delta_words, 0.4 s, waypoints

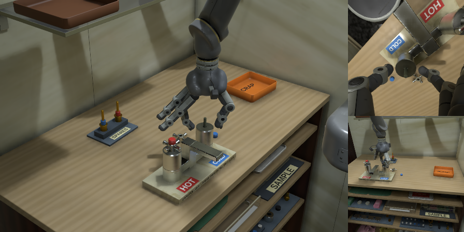R 92 733 1213, 0 100 0, -99 0 -12, 57, tips 0 -41 176, 30 124 158, 0 39 178, -30 124 158. Camera 860, 0 51 86, 100 0 0

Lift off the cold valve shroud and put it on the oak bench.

R down 20 away 1 tipaway 1 close 8t500504500i500501500m500496500r500501500
